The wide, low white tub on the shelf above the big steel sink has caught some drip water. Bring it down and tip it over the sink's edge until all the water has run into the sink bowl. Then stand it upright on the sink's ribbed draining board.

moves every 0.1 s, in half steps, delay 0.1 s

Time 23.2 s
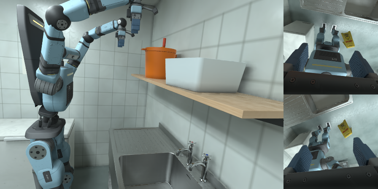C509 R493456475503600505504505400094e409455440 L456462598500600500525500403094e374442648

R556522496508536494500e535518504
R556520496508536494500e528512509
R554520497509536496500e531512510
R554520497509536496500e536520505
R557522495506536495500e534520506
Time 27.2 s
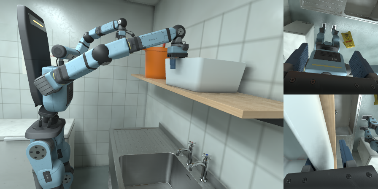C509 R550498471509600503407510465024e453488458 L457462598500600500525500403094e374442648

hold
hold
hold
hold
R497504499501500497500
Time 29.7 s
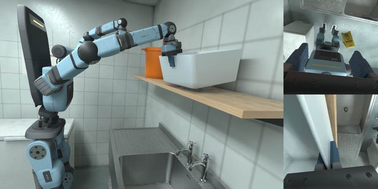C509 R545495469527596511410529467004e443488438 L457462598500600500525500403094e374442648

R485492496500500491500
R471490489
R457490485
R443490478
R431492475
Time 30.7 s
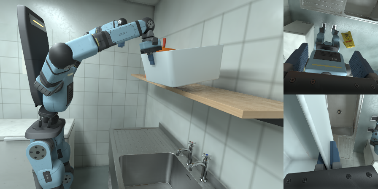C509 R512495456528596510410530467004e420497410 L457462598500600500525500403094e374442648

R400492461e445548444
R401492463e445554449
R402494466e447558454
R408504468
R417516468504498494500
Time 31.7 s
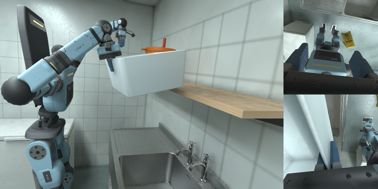C509 R468511439528595511412530464004e394533390 L457462598500600500525500403094e374442648

R464588490
R465592492504496494500e450588497
R465592492504496494500e445584501
R467592491505494496500e446584508
R473590495505494496500e443572509
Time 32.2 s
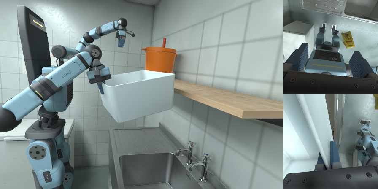C509 R459538436528595512413530460004e381557389 L457462598500600500525500403094e374443648

R481592498504494494500e436556510
R487592500504494494500
R493592503506494495500
R501592506507494497500
R508592507505492496500e466524512
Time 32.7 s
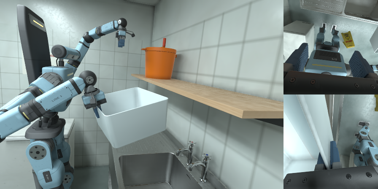C509 R457567436527595516416531456004e365571392 L457462598500600500525500403094e374442648

R513592509505492496500e473514508
R516590515507492497500e485518511
R518584525509492496500e498524514
R519576535509490496500e508518512
R517568545509490496500e516506506
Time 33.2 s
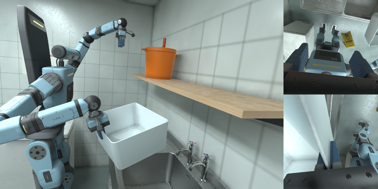C509 R462593442523595522419531450004e362575393 L457462597500600500525500403094e374443648

R516558559508490494500e527496501
R518548571508492494500e542488500
R519538582511492495500e556478498
R519530593512490497500e573466495 Le499494503
R516524590512490497500e576460502
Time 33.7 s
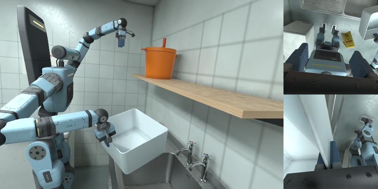C509 R466609462518594530423533445004e376567391 L457462598500600500525500403094e374443648

R514514573508492494500e566460504
R510512559507496492500e555480509
R511510557508496494500e538530520
R514514567511494495500e526614545
R518518580514492496500e527634558
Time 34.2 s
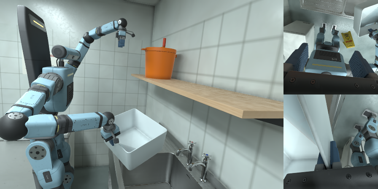C509 R470615480514593535426533442004e391571395 L457462598500600500525500403094e374443648

R517526589514492496500e534610563
R518526595514492496500
R518526600513492494500
R517528598512492497500
R516528596514490496500
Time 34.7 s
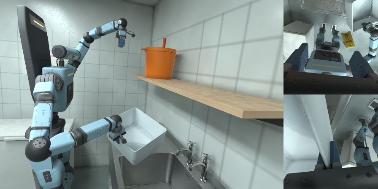C509 R475625507507590543429535438004e403598415 L457462598500600500525500403094e374442648

R517530593514490496500
R517526587512492497500
R514522577512494497500
R511518566511496495500
R507514552508496494500
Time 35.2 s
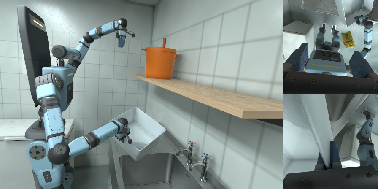C509 R479634530499586550433537435004e412611434 L457462598500600500525500403094e374442648

R506508537508498494500
R505506524506498495500
R503500512
R502496504506500493500
hold
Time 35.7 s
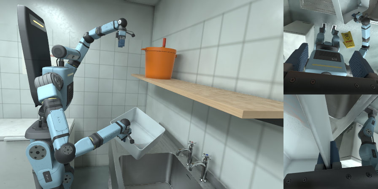C509 R480637537497585552434538435004e415613440 L457462598500600500525500403094e374442648

hold
hold
hold
R500494500506500493500
hold
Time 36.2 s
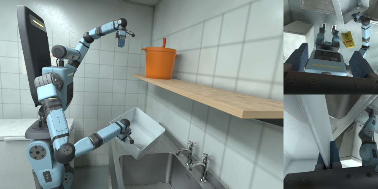C509 R480637537497585552434538435004e414614440 L457462598500600500525500403094e374442648

hold
hold
R502492499505500491500
hold
hold
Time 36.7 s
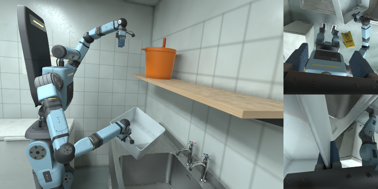C509 R480637537498585552435538435004e414613439 L457462598500600500525500403094e374442648

hold
hold
hold
hold
hold
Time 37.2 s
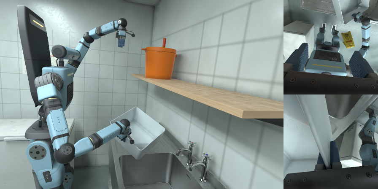C509 R480637537498585552435538435004e414613439 L457462598500600500525500403094e374442648

hold
hold
hold
hold
R500492500508500494500
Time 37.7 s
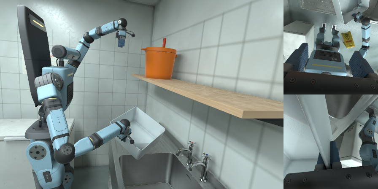C509 R480637537498585552434538435004e414613439 L457462598500600500525500403094e374442648

R499492498513500494500
R500490496515502495500
R500490496518502496500
R500490496522500496500
R501490493525500497500
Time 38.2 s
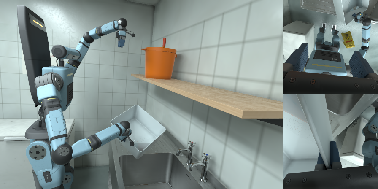C509 R480636536496577564434545441004e411615438 L457462598500600500525500403094e374443648

R503490492525502497500
R501492493522502496500
R501494493519500498500
R500496491519500498500
R503496492518502496500
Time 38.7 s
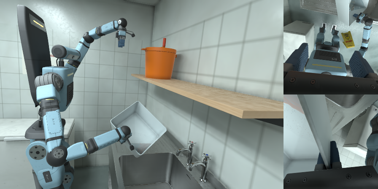C509 R481635534493564577432553450004e405617437 L457462598500600500525500403094e374443648

R500496491518502496500
R502496490518500496500
R502498490520500495500
R502498490518502496500
R501498488518502496500
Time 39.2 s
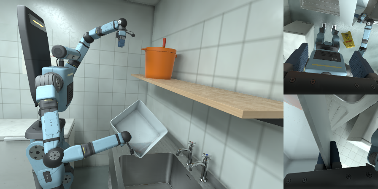C509 R481636532492551586430558459004e401619437 L457462598500600500525500403094e374443648

R501500488519500498500
R499502489519500498500
R503500488518502496500
R502502486521500497500
R500504487522500499500
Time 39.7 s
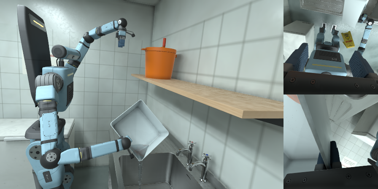C509 R482637528491536593429563469004e397622439 L457462598500600500525500403094e374443648

R502506486519500498500
R503506483519500498500
R503506483522500499500
R500508482522502499500
R502508481522502499500
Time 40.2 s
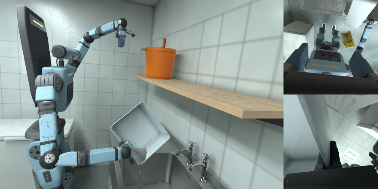C509 R483640523490518598427565480004e393626443 L457462598500600500525500403094e374443648

R502504481522500501500
R504500480522500501500
R503496479522500501500
R502492477522500501500
R504490476522500501500
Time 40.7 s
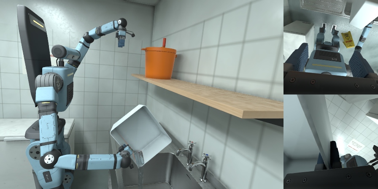C509 R484640517490497599425566494004e392628448 L457462598500600500525500403094e374443648

R504488476523500502500
R503490479521500501500
R502492481516500501500
R503494488512500501500
R500496491509498500500
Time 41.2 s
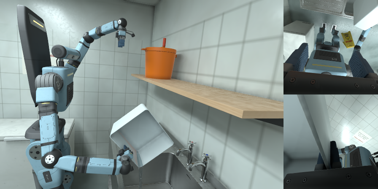C509 R485638512490480598423563505004e392630451 L457462598500600500525500403094e374443648

R500496496
R500498500502500499500
hold
hold
hold
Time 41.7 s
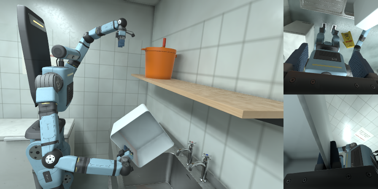C509 R485638511490478597422562506004e392630451 L457462598500600500525500403094e374443648

hold
R500498500502500499500
hold
hold
R498498501
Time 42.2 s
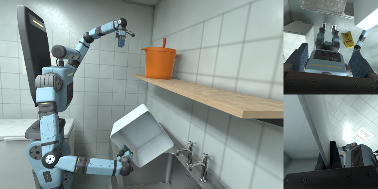C509 R485638511490478597422562506004e392630451 L457462598500600500525500403094e374443648

hold
hold
hold
hold
hold
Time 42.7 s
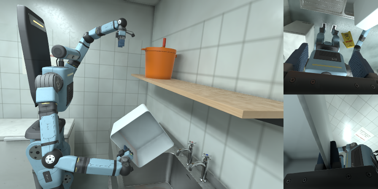C509 R485638511490478597422562506004e392630451 L457462598500600500525500403094e374443648

hold
hold
hold
hold
hold
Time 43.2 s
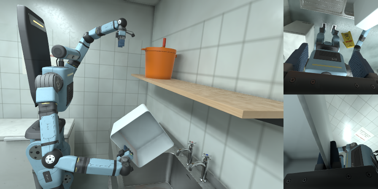C509 R485638511490478597422562506004e392630451 L457462598500600500525500403094e374443648

hold
hold
hold
hold
hold
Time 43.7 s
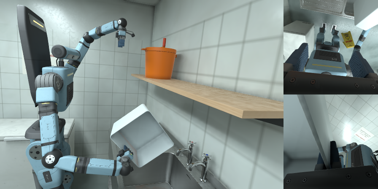C509 R485638511490478597422562506004e392630451 L457462598500600500525500403094e374443648

R498500505496500497500
R498502510492500497500
R497506517485500496500
R496506524480500494500
R492506530474500492500
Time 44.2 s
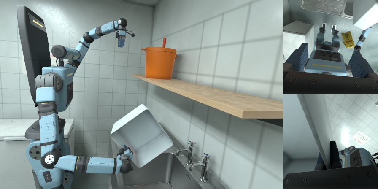C509 R484639515490491599422563498004e392629449 L457462598500600500525500403094e374443648

R492504535472500491500
R493498537469500490500
R494492538469500490500
R495486546471502489500
R498482556472504491500
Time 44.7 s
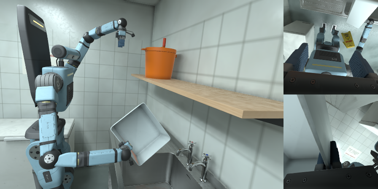C509 R482639526491524597426564477004e394625443 L457462598500600500525500403094e374443648

R498482567472506491500
R499480578472508491500
R499478587472510493500
R499480593472510493500
R499484596472510493500
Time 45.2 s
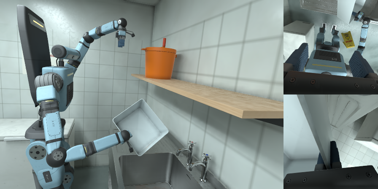C509 R482635548501554584426557464004e406622446 L456462598500600500525500403094e374443648

R499486596473510495500
R500490595471508496500
R499496593471508496500
R499500593474510497500
R498502594472510498500
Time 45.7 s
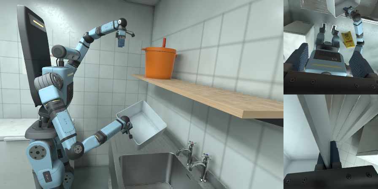C509 R482634574509578562422544456004e421622467 L457462598500600500525500403094e374443648

R497506592471510498500
R499510591472510498500
R499516591473508499500
R497518592471508500500
R497522592471510500500e527466613
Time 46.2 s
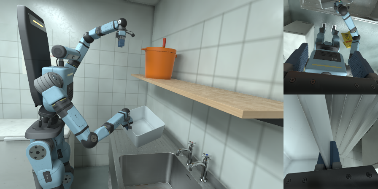C509 R482639600512594533416527453004e431618498 L457462598500600500525500403094e374443648

R498526589474510501500e520462612
R497530579477508502500e513464607
R497532568478506501500
R497528550485506501500
R496526535489504501500
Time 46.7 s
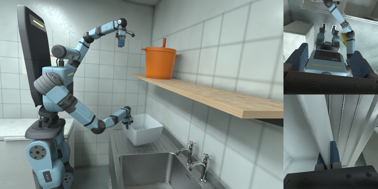C509 R481647620509599508411512456004e434607526 L457462598500600500525500403094e374442648

R500520518495502498500
R499514507499500498500
R501506502
R500502500501500497500
R500498500
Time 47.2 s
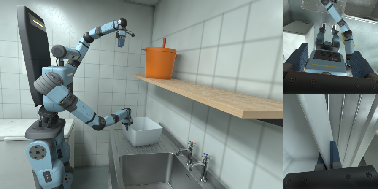C509 R481651623508600504411509456004e433606531 L457462598500600500525500403094e374442648

R500498500
hold
R500502500
R500506500
R500508500
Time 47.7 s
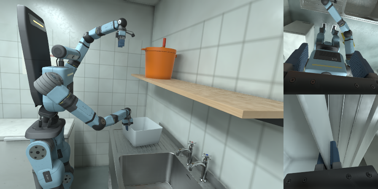C509 R481652623508600504411509456004e433606531 L457462598500600500525500403094e374442648

R500506500
R500506500
R500506500
R500508500
R500508500
